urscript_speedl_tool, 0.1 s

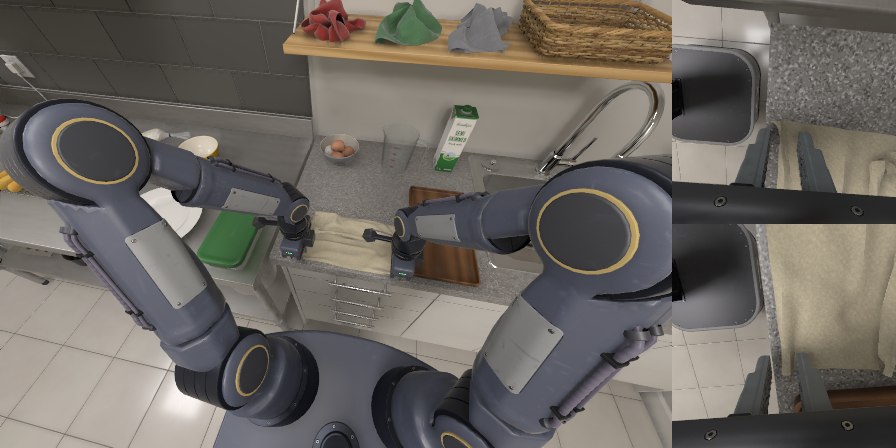R 160 611 286, 0 100 -1, 19 1 98, 22. L -100 613 342, 0 100 0, 19 0 98, 24. Base. Head 11 54. Camera 634, 0 81 59, 100 0 0

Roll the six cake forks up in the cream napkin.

speedl(in_tool([-0.004, 0.001, 0.029, 0.00, 0.00, 0.00]), a=5) # right
rq_move(210) # right
speedl(in_tool([0.001, -0.003, 0.030, 0.03, -0.01, 0.00]), a=5) # left
rq_move(208) # left
set_base([0.000, 0.000, 0.00])
set_head([0.00, 0.00])
